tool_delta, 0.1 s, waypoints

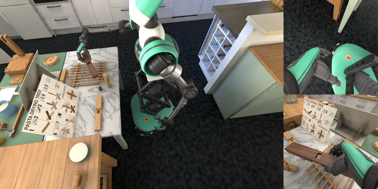R -490 765 833, 34 86 -39, -85 10 -51, 39, tips 16 16 124, 21 71 125, 4 70 125, -12 70 122, -27 69 109. L 115 1199 438, -7 72 69, 36 -62 69, 96, tips 15 12 123, 21 -106 124, 4 -106 125, -13 -107 122, -28 -104 102. Base. Camera 1718, -3 85 53, 100 3 0

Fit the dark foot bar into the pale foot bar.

R511508489501499497486t499533491i500483495m500491497r500496499l500498500 L501500499500500500500t500500500i500500500m500500500 B500500500
